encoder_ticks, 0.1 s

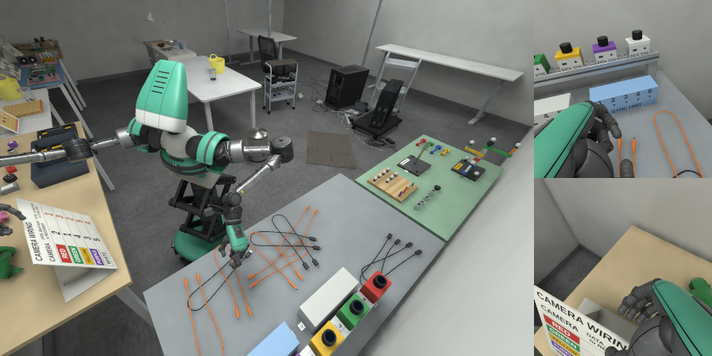R joints 95 38 -51 54 81 -91 41, 656 -259 1074, -23 57 -78, 90 -18 -40, 44, tips 15 17 124, 21 76 125, 4 76 125, -13 77 122, -27 79 109. L joints 72 114 -64 131 58 -57 107, 441 471 992, 45 -21 -87, -44 -90 -1, 17, tips 17 -25 106, 17 -70 108, 6 -44 74, -10 -40 66, -21 -39 60. Torso joints 214. Base. Camera 745 735 1748, -69 -27 -68, -39 92 2
3128,2482,1464,2664,2971,1011,2509,44,15,17,124,21,76,125,4,76,125,-13,77,122,-27,79,109,2863,3350,1324,3534,2708,1404,3270,17,17,-25,106,17,-70,108,6,-44,74,-10,-40,66,-21,-39,60,214,0,0,2048

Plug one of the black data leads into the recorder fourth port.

3132,2479,1464,2659,2968,1010,2507,44,15,17,124,20,76,125,4,76,125,-13,77,122,-27,78,109,2863,3350,1324,3534,2709,1404,3269,18,17,-24,106,17,-69,108,6,-43,74,-10,-41,65,-21,-39,60,214,0,0,2048
